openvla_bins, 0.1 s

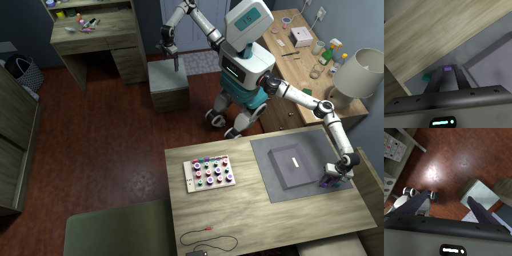R -146 -442 1561, 1 50 86, -62 -68 40, 128. L 784 327 1331, -4 65 76, -97 -22 14, 38. Base. Camera 1375, -1 -50 -86

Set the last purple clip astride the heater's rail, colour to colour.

128 128 128 128 128 128 255 128 128 128 128 128 128 30 128 128 128
